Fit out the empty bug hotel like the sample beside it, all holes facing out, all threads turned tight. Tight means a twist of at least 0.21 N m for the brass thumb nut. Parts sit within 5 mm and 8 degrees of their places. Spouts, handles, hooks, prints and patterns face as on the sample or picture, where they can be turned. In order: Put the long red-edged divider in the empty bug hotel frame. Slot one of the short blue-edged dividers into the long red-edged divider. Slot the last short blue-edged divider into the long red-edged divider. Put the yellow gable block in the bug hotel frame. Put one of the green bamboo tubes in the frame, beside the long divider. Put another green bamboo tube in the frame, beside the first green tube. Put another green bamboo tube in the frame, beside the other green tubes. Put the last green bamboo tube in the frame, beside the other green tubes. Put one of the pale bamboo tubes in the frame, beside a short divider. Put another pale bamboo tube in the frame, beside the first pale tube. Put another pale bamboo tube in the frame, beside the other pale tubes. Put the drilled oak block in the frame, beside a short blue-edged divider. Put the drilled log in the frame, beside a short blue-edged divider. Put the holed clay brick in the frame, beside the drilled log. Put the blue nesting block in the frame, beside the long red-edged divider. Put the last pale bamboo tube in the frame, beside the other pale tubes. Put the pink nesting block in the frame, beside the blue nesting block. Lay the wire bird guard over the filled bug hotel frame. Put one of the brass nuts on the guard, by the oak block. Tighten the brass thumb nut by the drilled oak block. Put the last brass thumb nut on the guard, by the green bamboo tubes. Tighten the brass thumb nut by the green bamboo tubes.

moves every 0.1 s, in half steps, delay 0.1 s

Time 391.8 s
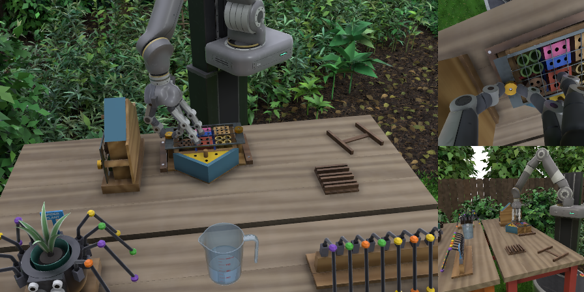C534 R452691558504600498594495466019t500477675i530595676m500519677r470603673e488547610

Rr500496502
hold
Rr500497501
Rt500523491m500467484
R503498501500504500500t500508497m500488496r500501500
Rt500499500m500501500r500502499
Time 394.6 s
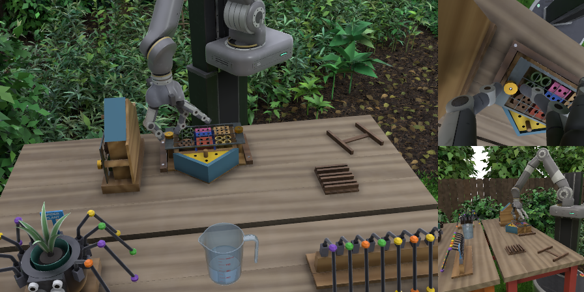C534 R453691558503600501586497552031t500472676i530625657m500526678r470624657e483547613

Rt500505500m500496500
Rt500499500m500496500
R501500502502502499500t500499500m500496500
R501502502502514499500m500496501
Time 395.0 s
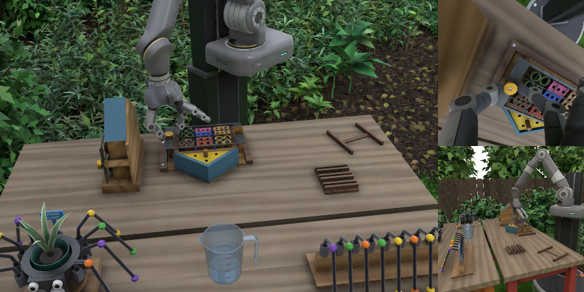C534 R452691558505600502586495551025t500474676i530625657m500522678r470624657e483547612

R500502500500528500500m500496500
R500500500500532500500t500507498m500492497r500499501
R500498500500534500500t500519493i500496503m500475488r500494505
R500500500500534500500t500529487i500493506m500461478r500493506
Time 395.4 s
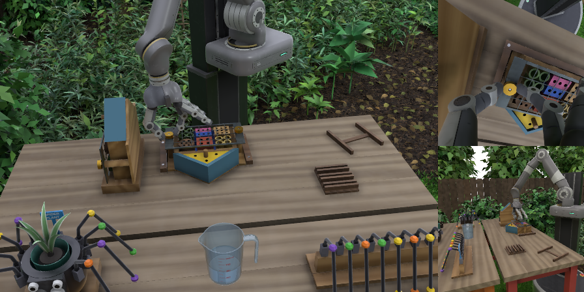C534 R453691558505600501594494533022t500474676i530624657m500519678r470624658e484547612

R500498500500534500500t500524490i500493506m500466482r500492506
R500498500500534500500t500524490i500492506m500465482r500492506
R500498500500536500500t500527488i500492506m500461478r500492506
R500498500500536500500t500530486i500492506m500457475r500492505
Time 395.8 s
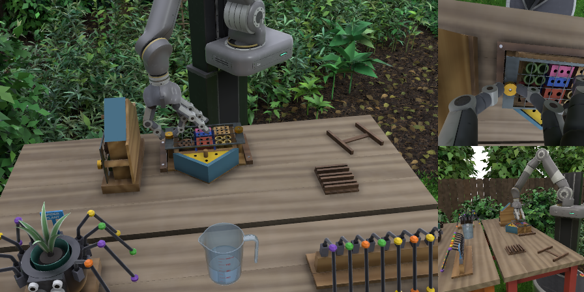C534 R452691558506600500600494508021t500475675i530615665m500519678r470614665e485547611

R502498499500536500500i500492505r500492505
R502498499500536500500i500492505r500492505
R499498496498536501500t500528487m500459475r500492505
R497498495499534503500t500526488i500494503m500462477r500492504
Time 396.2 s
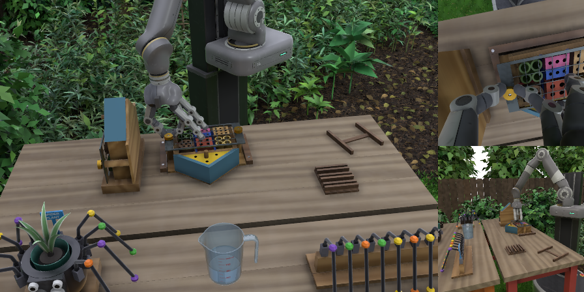C534 R453691559506600499598494481012t500480674i530605671m500514676r470604672e487547611

R498498497500532500500
R498498497499522498500i500496502r500496502
R494498499502512499500i500496502r500496501
hold
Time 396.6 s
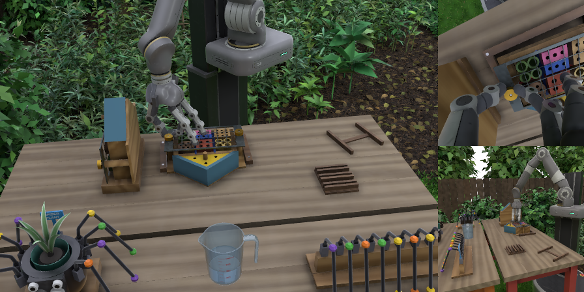C534 R453691558504600497594495466013t500479675i530600674m500515676r470597675e489546610

hold
R500500500500500500500t500528487i500497501
hold
hold
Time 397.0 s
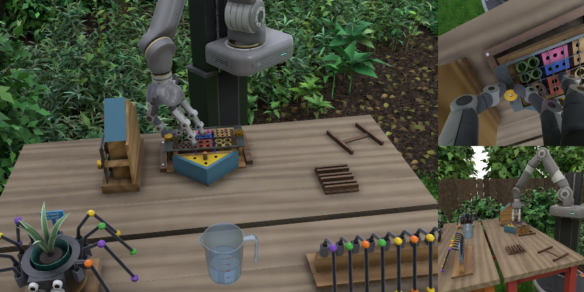C534 R453691558503600498595497468013t500479675i530596676m500514676r470594676e489546610

hold
R500500500500500500500
hold
hold
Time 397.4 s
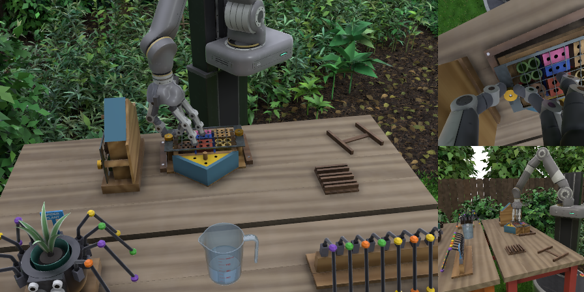C534 R453691558502600498595498469012t500479675i530595676m500514676r470594676e490546610

hold
Rt500526487m500464479
R496498498501510494500t500513495m500481492
R493498497500516493500t500499500m500499500
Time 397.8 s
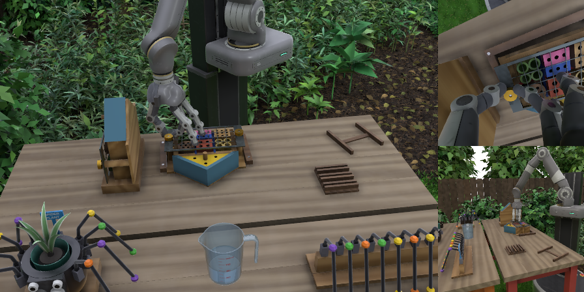C534 R453691558503600498595497468013t500479675i530595676m500515676r470594676e489546610

R493498497499514496500t500498500m500501500
Rt500497500m500501499
Rt500496500m500502499
Rt500494501i500510495m500507500r500510495
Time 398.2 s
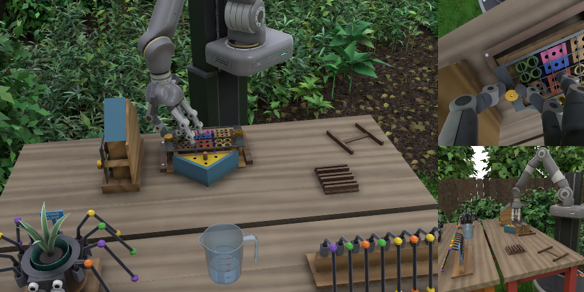C534 R453691558504600498592495462020t500476675i530595676m500519677r470594676e488546610

Ri500519490m500509501r500516492
Ri500520488m500509501r500522488
Rt500496500i500514490r500515490
R499494503t500493500m500506500r500513490
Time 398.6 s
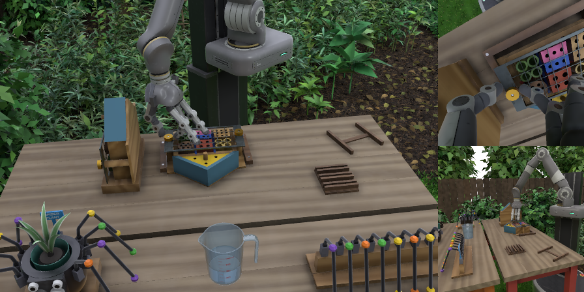C534 R453691558504600497592495462034t500471676i530614666m500529678r470617664e488546610

R501486504i500506495r500505496
R501476504m500503500r500509492
R501466502r500505496
R500448500i500506495r500503497
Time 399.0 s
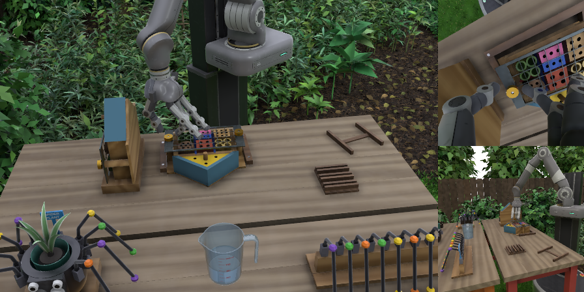C534 R452686558504600497592495462044t500466676i530616665m500532678r470623658e491544613

R500434500t500499500
R500424500r500501499
R500426500i500505496r500501499
R500438500i500505496
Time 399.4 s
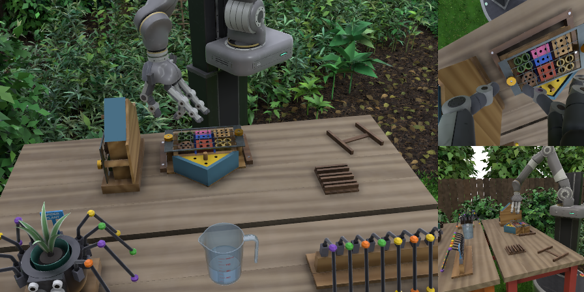C534 R452670559504600497592495462045t500465676i530618663m500533678r470624657e497539622

R500454500502500499500i500505496
R499474498i500504496
Ri500503497
hold
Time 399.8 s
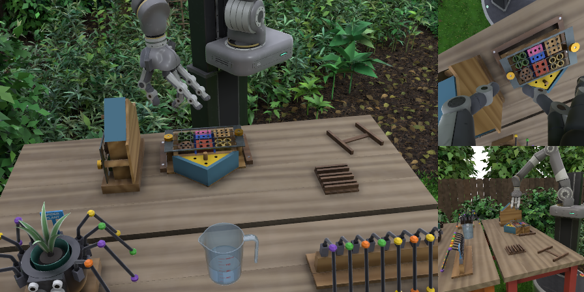C534 R452663558504600498592495462045t500465676i530623658m500533678r470624657e499538625

hold
hold
hold
hold
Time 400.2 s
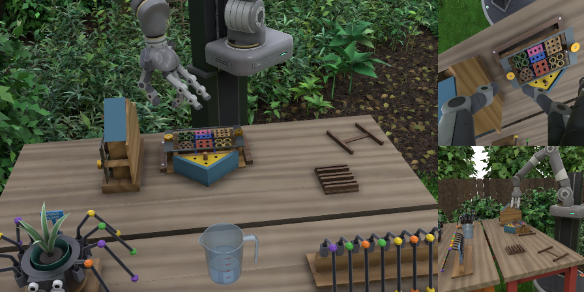C534 R452664558505600498592495462045t500465676i530625657m500533678r470624657e499538624

hold
hold
hold
hold
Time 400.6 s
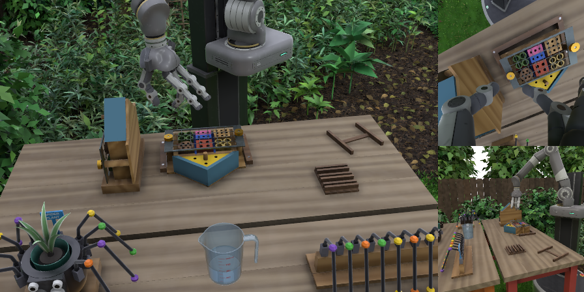C534 R452664558505600498592495462045t500465676i530625657m500533678r470624657e499538624

done
